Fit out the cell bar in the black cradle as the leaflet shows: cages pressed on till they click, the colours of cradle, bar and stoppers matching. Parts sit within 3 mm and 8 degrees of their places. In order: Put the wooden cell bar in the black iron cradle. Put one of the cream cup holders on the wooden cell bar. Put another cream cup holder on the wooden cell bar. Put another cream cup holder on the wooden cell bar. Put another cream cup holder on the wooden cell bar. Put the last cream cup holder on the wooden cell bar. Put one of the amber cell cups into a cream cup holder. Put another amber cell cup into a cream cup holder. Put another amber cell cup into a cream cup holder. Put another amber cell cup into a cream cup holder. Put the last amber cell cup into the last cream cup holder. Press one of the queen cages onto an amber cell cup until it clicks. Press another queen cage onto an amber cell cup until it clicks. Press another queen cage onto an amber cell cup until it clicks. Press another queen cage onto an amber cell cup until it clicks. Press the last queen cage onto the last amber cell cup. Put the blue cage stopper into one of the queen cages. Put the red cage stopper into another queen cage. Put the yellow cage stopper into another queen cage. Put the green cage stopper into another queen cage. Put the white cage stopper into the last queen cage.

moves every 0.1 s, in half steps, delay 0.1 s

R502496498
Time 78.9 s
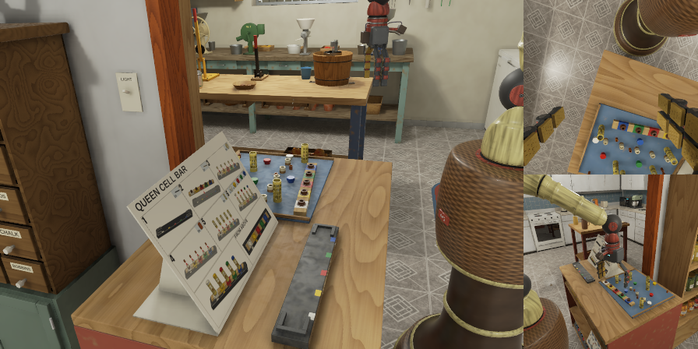C525 R593575584500600500506500400132e664460521

R502496498 B502495500
B507483500
B512468500
B516458500
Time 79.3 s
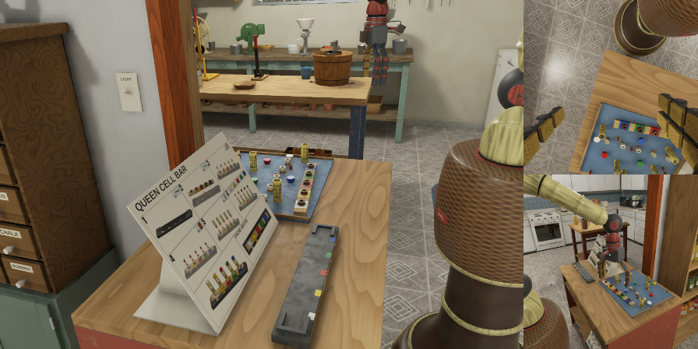C525 R591574588500600501506501400132e661460528

B516457500
B514465500
B508479500
hold
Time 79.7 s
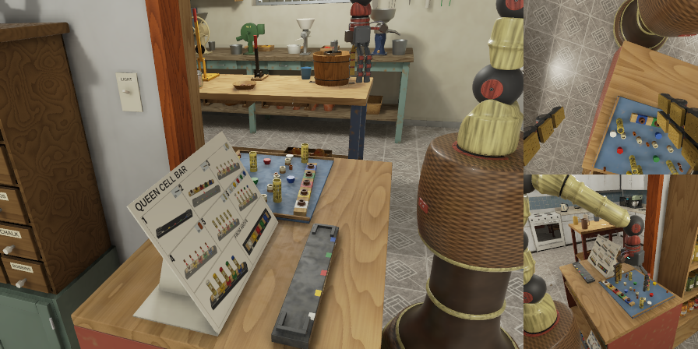C525 R583575605501600499506499400132e655460541

hold
hold
hold
hold
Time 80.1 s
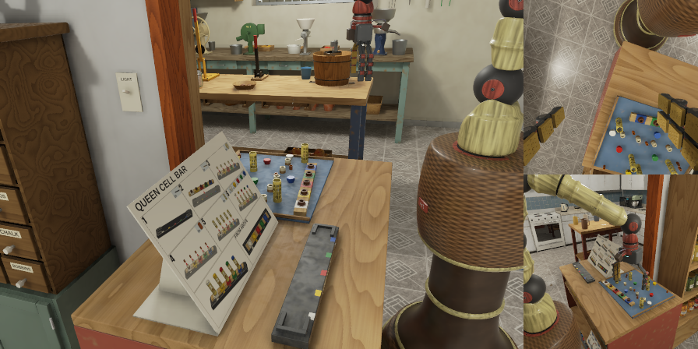C525 R584574603500600500506500400132e655460541

hold
hold
hold
hold
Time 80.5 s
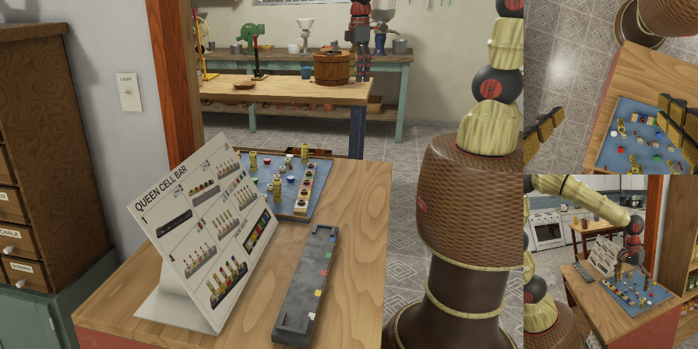C525 R584575603500600500506500400132e655460541

hold
R492508485500500500460
R479520471500498500460
R466536449500488500460
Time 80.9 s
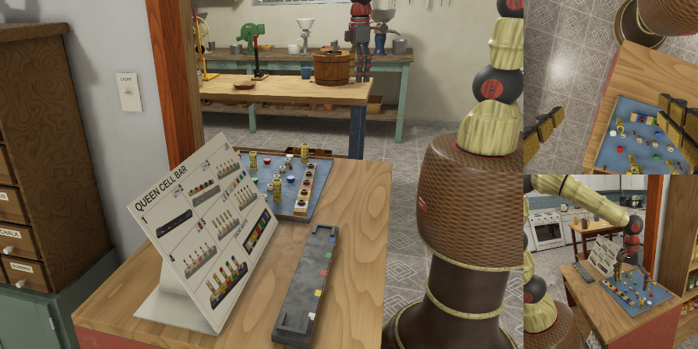C525 R582577601500600500506500400132e654460541

R456544438500478500500
R455548432500468502500
R456544436498462502460
R458542440498460502460
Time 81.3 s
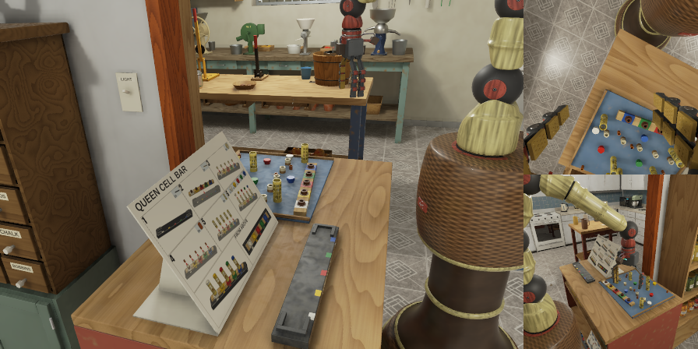C525 R573586589501600500526500403114e648462542

R459542442498460502460
R459544442498458502460
R459542442498458502460
R459544442498458502464
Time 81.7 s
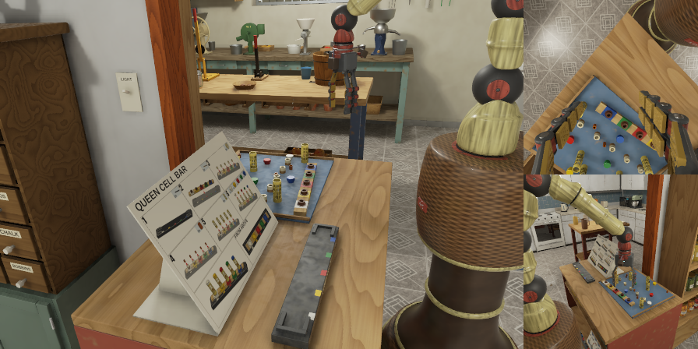C525 R565595577501600500552500415077e641464542

R459542442498458502500
R459542442498458502500
R459542442500460502500
R459544442500460502500
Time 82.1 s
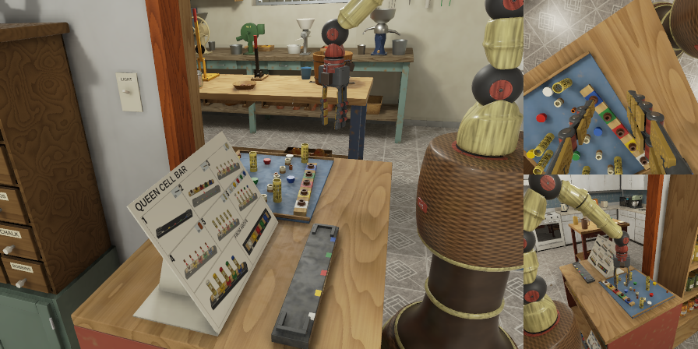C525 R556604565501600500574500433051e632467541

R457542442498458502500
R459542442498458502500
R459542442498458502500
R459544442498458502500
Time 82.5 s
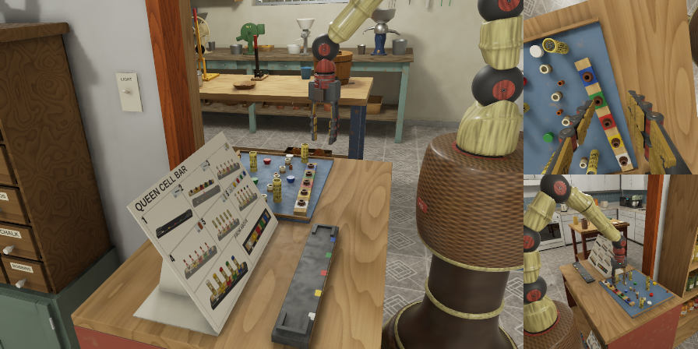C525 R547614554501600500590500456051e621472539

R456544440498460502500
R452552436500468502500
R452558435500478502500
R462558447
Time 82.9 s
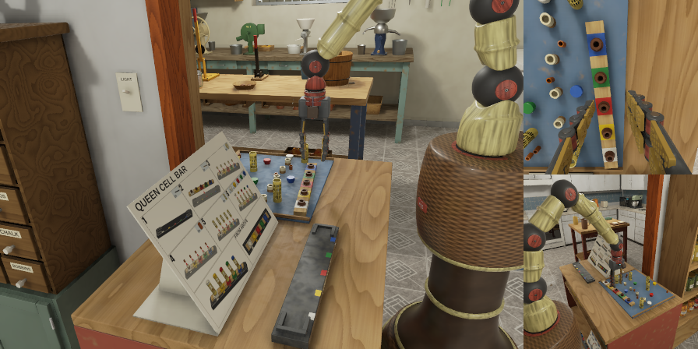C525 R536626539500600501598500479051e609479535

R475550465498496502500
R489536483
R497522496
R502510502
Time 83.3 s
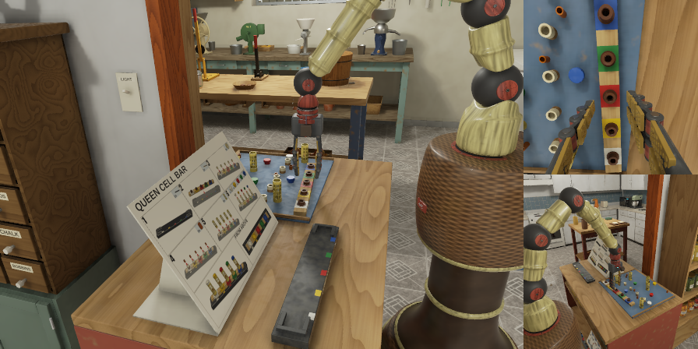C525 R534633536500600500598500479051e603484533

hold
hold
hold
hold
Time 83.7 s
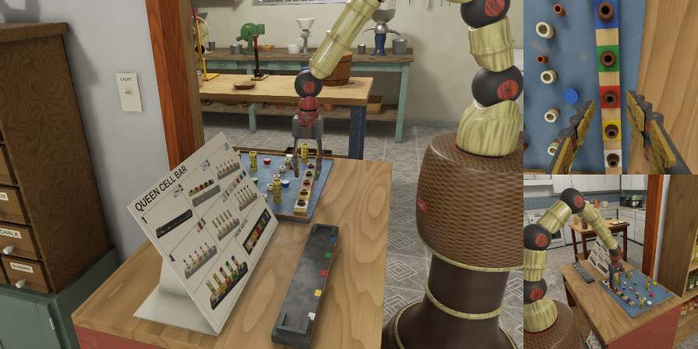C525 R534634536500600500598500479051e602484533

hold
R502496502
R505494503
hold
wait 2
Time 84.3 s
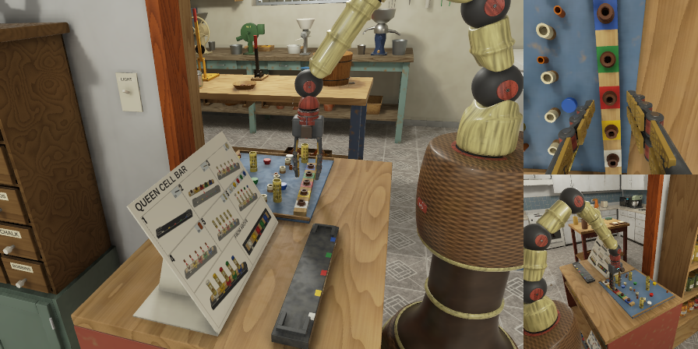C525 R534633536500600500598500479051e603484533

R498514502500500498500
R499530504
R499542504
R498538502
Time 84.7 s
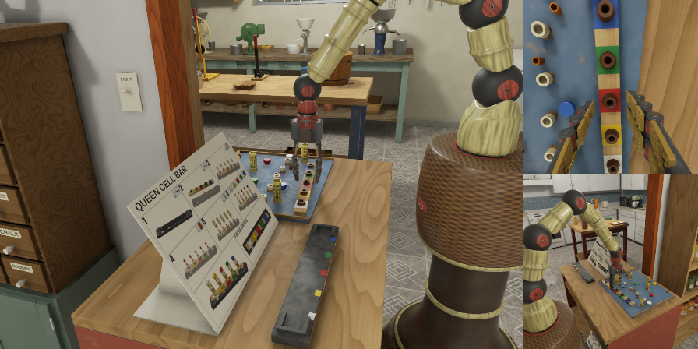C525 R534639537501600500598499479051e599487534

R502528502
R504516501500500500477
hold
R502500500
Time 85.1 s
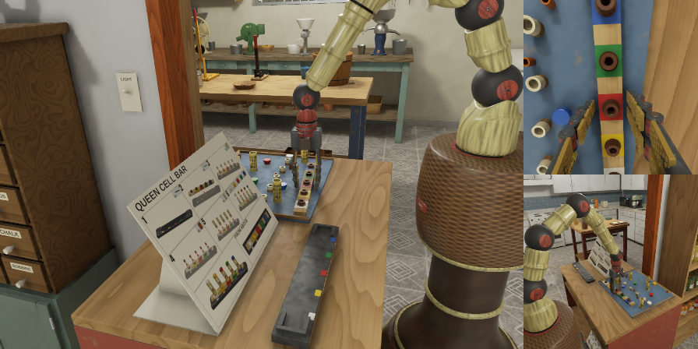C525 R534643537501600500598499479051e596490534

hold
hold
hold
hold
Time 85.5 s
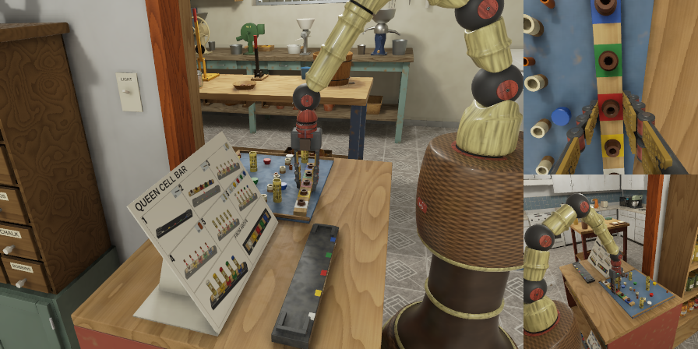C525 R534643537501600500598499479036e596490534

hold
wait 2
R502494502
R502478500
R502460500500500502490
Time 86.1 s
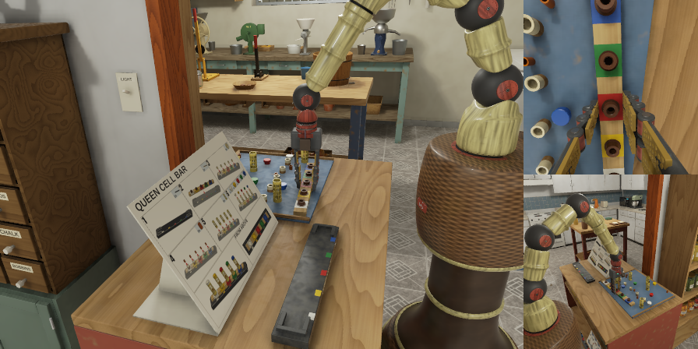C525 R534643537501600500598499479035e597489534

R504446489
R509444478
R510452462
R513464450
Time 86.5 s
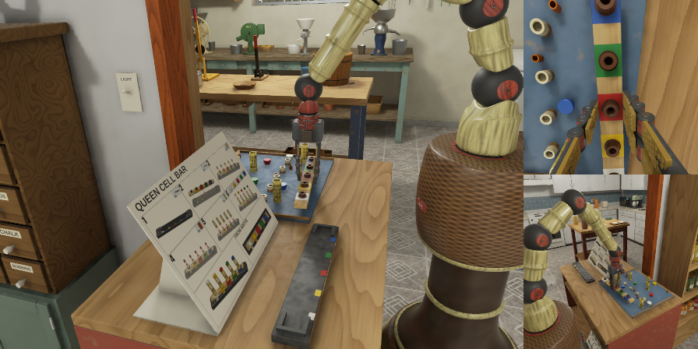C525 R535634534500600500598500479035e603483531

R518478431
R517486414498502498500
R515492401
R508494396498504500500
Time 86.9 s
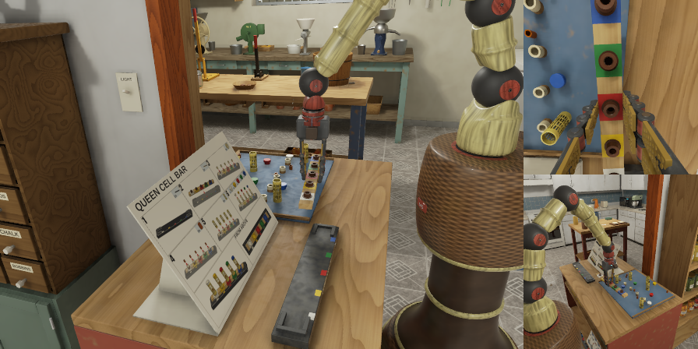C525 R538630519501600500598499479035e606481524

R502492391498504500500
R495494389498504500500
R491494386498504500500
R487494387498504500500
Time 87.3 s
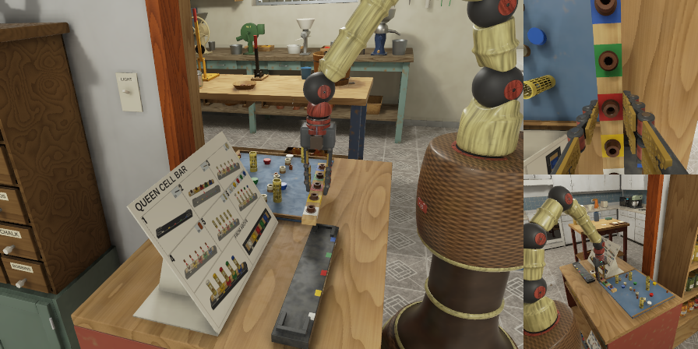C525 R537629497501600501597500476035e606483513

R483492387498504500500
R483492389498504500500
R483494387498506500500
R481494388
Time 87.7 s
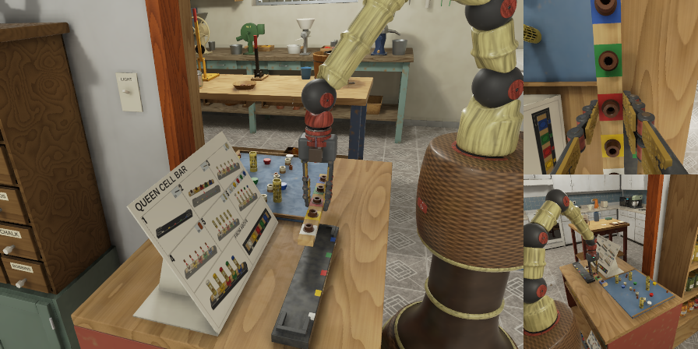C525 R534629474501600501596499473035e603487502

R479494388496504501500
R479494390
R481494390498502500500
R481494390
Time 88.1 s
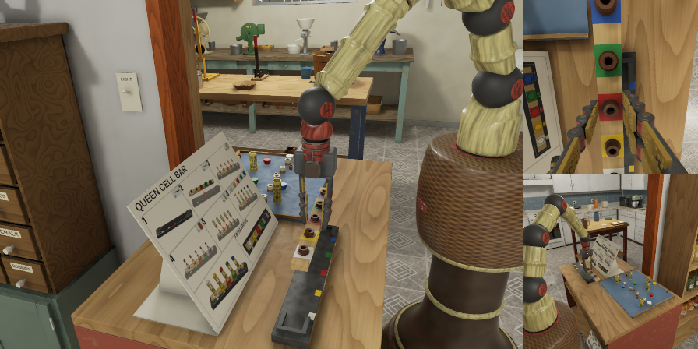C525 R530629451501600500596499470035e600493490

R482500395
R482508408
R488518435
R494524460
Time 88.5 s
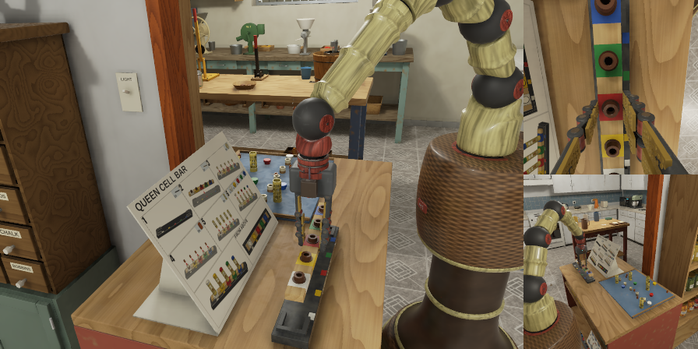C525 R526630431501600501595499470035e597502480

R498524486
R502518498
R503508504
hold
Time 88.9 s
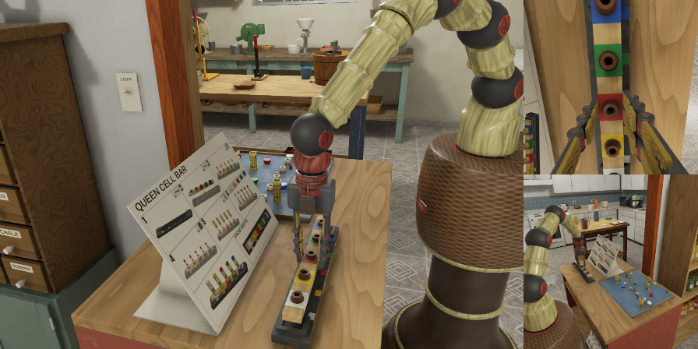C525 R526635427501600500595499470035e595505478

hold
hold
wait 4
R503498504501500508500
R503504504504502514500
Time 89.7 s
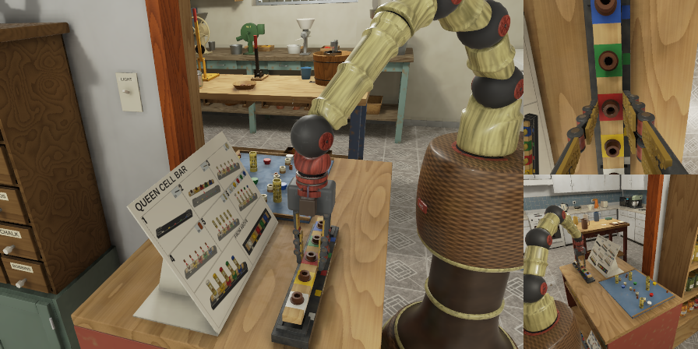C525 R525635427501600500595499470035e596505478

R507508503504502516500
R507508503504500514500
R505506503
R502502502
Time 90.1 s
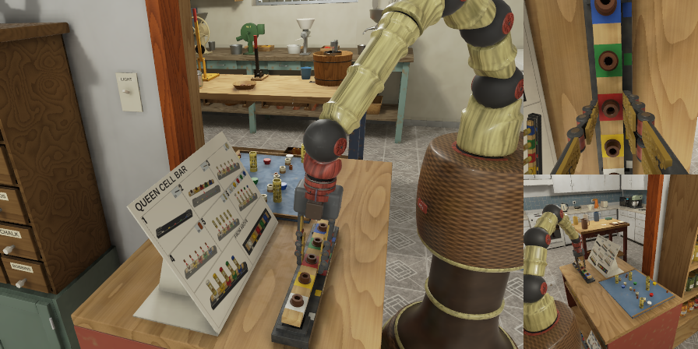C525 R526638427491600503595510470035e599504477

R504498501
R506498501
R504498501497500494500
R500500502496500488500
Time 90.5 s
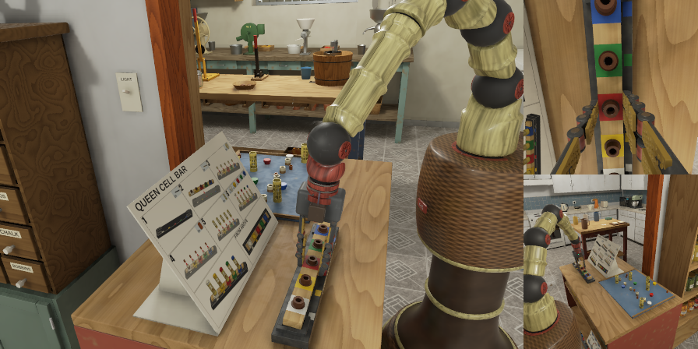C525 R526639427491600503595509470035e598504477

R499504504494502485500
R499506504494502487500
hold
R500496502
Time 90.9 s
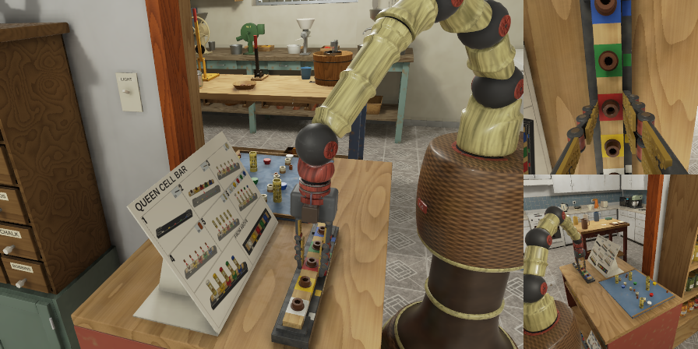C525 R526640427501600500595499470035e594507478

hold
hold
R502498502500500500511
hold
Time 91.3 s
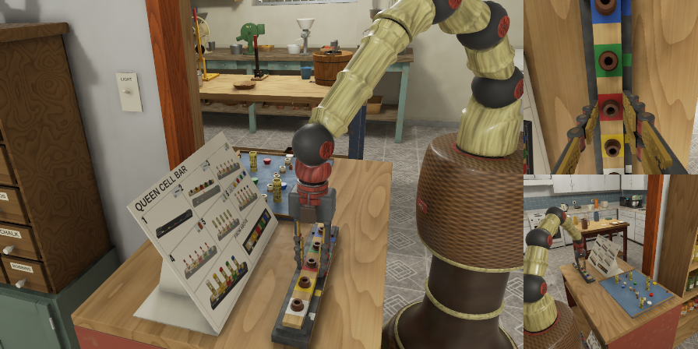C525 R526640427501600500595499470035e594507477

hold
hold
R502498502
hold
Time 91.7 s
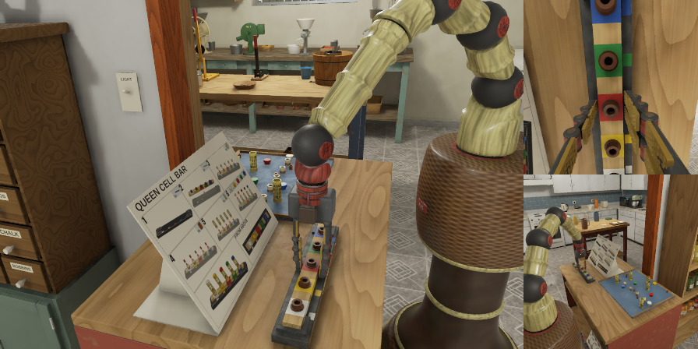C525 R526640427501600500595499469047e594507477

hold
R503492504
R501474506
R500454510
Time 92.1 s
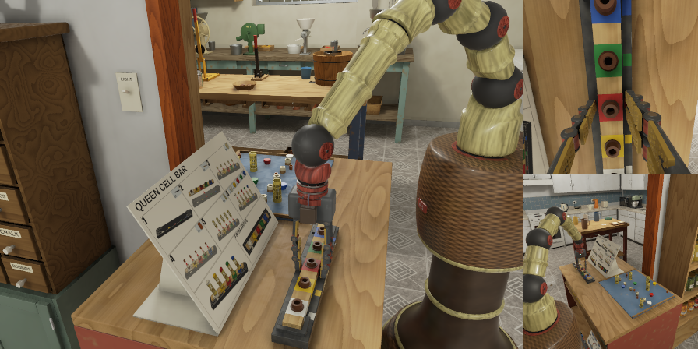C525 R526639428501600500595499469047e595507478

R498444525
R494446543500502500500
R490454566500510500500
R486460579500520500487
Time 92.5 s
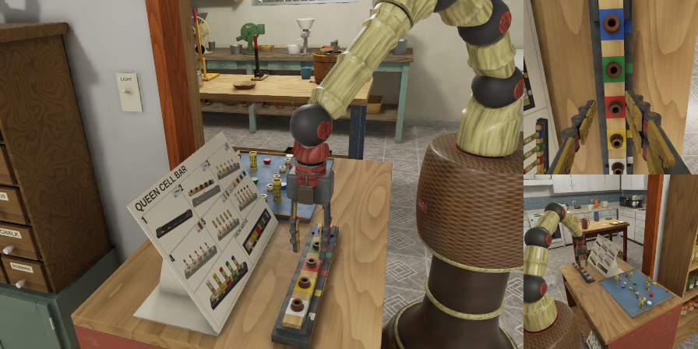C525 R524628437500600499594500465047e597500484

R487468585500530500500
R486474583500538500500
R486478581502540500500
R486480581502542500500
